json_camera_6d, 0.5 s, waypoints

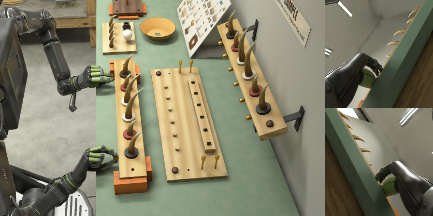R -161 165 1365, 99 -8 6, -6 -97 -22, 5, tips 15 36 124, 23 55 125, 6 58 125, -10 43 56, -22 41 51. L -207 -117 1660, 100 -8 4, -1 28 96, 4, tips 15 -37 123, 25 -57 125, 6 -54 124, -10 -43 56, -22 -42 51. Base. Camera 1089, 2 -73 -69
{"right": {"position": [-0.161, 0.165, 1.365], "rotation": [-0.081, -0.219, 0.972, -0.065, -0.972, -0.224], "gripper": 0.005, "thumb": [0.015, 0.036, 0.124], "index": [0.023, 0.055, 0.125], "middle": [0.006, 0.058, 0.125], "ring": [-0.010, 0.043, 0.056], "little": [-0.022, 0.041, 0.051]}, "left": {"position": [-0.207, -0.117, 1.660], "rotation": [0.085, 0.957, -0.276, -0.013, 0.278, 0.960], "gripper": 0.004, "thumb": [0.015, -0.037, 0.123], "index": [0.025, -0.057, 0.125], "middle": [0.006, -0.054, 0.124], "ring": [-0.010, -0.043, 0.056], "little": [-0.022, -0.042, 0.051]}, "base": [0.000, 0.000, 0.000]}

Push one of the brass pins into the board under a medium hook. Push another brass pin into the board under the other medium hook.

{"right": {"position": [-0.159, 0.164, 1.364], "rotation": [-0.079, -0.219, 0.973, -0.064, -0.972, -0.224], "gripper": 0.000, "thumb": [0.017, 0.053, 0.118], "index": [0.022, 0.048, 0.122], "middle": [0.006, 0.048, 0.120], "ring": [-0.010, 0.043, 0.056], "little": [-0.022, 0.041, 0.051]}, "left": {"position": [-0.204, -0.118, 1.659], "rotation": [0.084, 0.958, -0.276, -0.015, 0.278, 0.960], "gripper": 0.000, "thumb": [0.018, -0.048, 0.120], "index": [0.022, -0.047, 0.121], "middle": [0.006, -0.052, 0.123], "ring": [-0.010, -0.044, 0.056], "little": [-0.021, -0.041, 0.051]}, "base": [0.000, 0.000, 0.000]}
